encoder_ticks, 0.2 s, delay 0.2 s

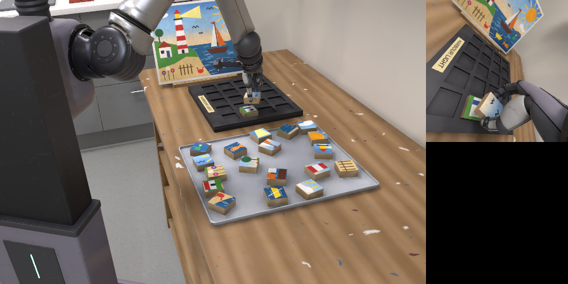R joints 148 27 -30 114 -82 16 42, 431 -380 80, -6 -7 -100, 100 4 -6, 39, tips 13 13 105, 20 65 105, 5 65 105, -8 36 47. Torso joints 748. Base. Camera -721 -599 610, 83 25 -51, 26 -96 -5
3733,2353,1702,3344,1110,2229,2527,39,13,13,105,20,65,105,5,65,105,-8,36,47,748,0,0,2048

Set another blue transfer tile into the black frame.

3474,2253,1758,2978,743,2481,2837,24,14,26,103,19,58,104,5,59,104,-8,36,47,748,0,0,2048
